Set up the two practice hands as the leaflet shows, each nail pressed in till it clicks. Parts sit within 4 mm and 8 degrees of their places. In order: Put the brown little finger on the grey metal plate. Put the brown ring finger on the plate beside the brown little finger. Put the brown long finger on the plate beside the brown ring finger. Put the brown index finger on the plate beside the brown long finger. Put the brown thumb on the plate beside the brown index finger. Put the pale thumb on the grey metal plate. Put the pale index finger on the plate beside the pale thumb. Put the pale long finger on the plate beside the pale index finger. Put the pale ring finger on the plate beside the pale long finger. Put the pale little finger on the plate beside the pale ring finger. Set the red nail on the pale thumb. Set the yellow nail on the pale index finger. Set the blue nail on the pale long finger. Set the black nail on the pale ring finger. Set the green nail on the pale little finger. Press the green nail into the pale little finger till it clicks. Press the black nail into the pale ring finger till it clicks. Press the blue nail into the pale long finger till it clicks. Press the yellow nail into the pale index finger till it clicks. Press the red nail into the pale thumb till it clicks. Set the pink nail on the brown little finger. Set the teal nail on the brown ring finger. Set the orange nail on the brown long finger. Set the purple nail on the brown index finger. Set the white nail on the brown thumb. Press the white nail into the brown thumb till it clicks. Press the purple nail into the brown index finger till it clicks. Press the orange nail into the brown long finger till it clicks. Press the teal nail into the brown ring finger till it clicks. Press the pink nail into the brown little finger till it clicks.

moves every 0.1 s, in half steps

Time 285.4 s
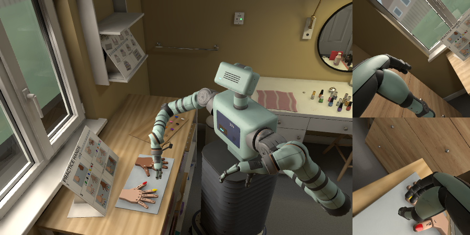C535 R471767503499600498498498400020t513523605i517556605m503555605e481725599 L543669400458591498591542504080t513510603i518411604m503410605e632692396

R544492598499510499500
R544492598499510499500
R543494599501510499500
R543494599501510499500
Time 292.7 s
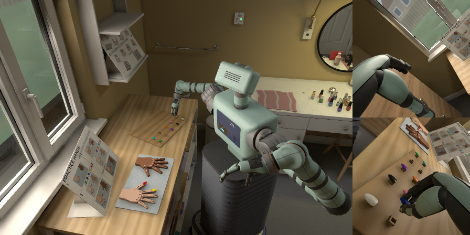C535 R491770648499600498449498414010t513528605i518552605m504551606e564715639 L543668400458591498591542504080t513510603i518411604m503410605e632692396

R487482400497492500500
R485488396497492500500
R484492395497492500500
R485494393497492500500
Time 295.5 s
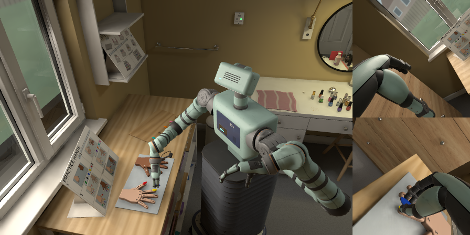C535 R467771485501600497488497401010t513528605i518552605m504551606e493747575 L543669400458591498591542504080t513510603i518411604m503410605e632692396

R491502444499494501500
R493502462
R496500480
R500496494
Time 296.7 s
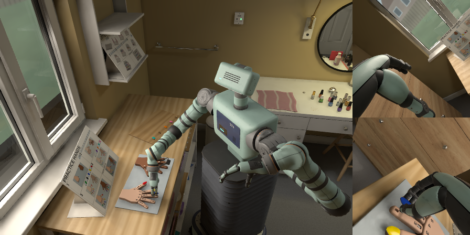C535 R465772475500600497493497400010t513528605i518552605m504551606e491746566 L543669400458591498591542504080t513510603i518411604m503410605e632692396

R500502506500492500500
R502502504500490500500
R502502504500490500500
R502502504499492499500
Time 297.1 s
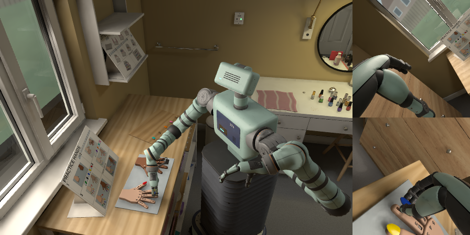C535 R465774476500600497501497400010t513528605i518552605m504551606e490745566 L543669400458591498591542504080t513510603i518411604m503410605e632692396

R502502504499492499500
R502502504500492500500
R500506506500492500500
R500508506500494500500
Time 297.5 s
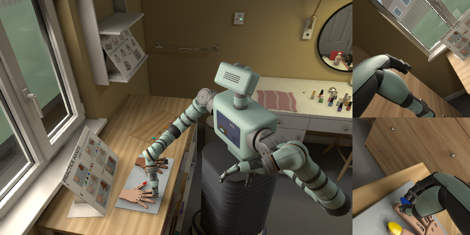C535 R465775476501600497507497400010t513528605i518552605m504551606e490745566 L543669400458591498591542504080t513510603i518411604m503410605e632692396

R502510504
R502512504
R500510503
R501506501
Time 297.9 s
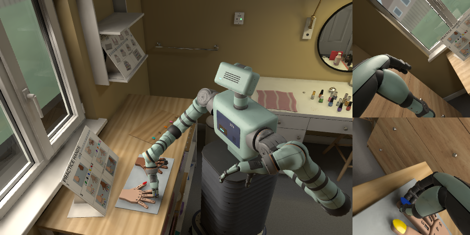C535 R465778477501600497508497400010t513528605i518552605m504551606e491746566 L543669400458591498591542504080t513510603i518411604m503410605e632692396

hold
hold
R500500503
R501502501
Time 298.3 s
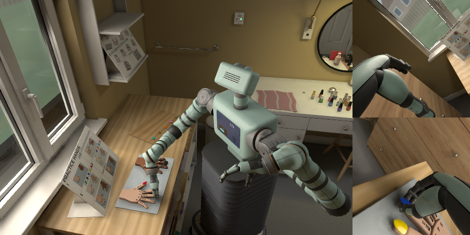C535 R465778477501600497508497400010t513528605i518552605m504551605e491746566 L543669400458591498591542504080t513510603i518411604m503410605e632692396

R500500500500502500500
R500498500500504500500
hold
R501498501500502500500
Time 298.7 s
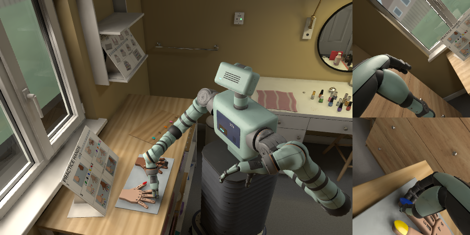C535 R465779476501600497506497400009t513529605i518552605m504550605e491746566 L543669400458591498591542504080t513510603i518411604m503410605e632692396

R500498500500504500500
hold
R501498501500502500500
R501498501500504500500
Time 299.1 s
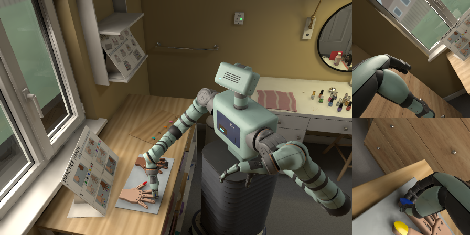C535 R465779476501600497504497400009t513529605i518552605m504550605e491746566 L543669400458591498591542504080t513510603i518411604m503410605e632692396

R500498500
R500498500499502501500
R501498501499504501500
R501498501500504500500
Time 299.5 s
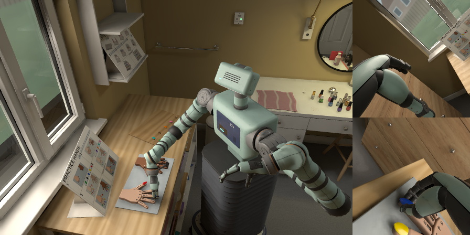C535 R465779475500600497501497400009t513529605i518552605m504550605e492747566 L543669400458591498591542504080t513510603i518411604m503410605e632692396

hold
R500496500500502500500
hold
hold
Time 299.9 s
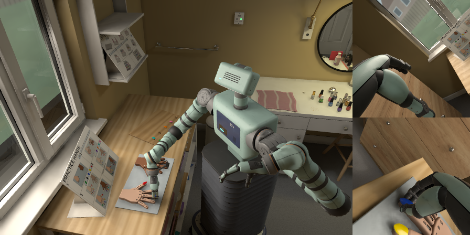C535 R465779475500600497500497400009t513529605i518552605m504550605e492747566 L543669400458591498591542504080t513510603i518411604m503410605e632692396

R500498503
hold
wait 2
R502498504
hold
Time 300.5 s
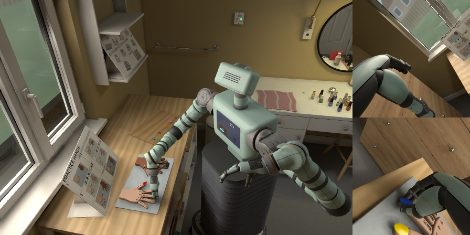C535 R465779475500600497500497400009t513529605i518552605m504550605e492747566 L543669400458591498591542504080t513510603i518411604m503410605e632692396

R502498504t502505498
hold
hold
hold
